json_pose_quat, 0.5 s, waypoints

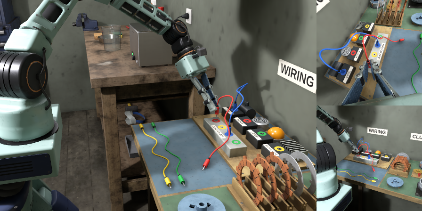R 591 144 98, 34 -51 -79, -84 -55 0, 10. Base. Camera 190 -764 516, 21 90 -39, 97 -23 -1
{"arm": {"position": [0.591, 0.144, 0.098], "rotation": [0.155, 0.832, -0.450, 0.286], "gripper": 0.010}, "base": [0.000, 0.000, 0.000]}

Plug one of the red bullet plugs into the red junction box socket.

{"arm": {"position": [0.590, 0.144, 0.092], "rotation": [0.154, 0.832, -0.451, 0.284], "gripper": 0.000}, "base": [0.001, -0.001, -0.001]}
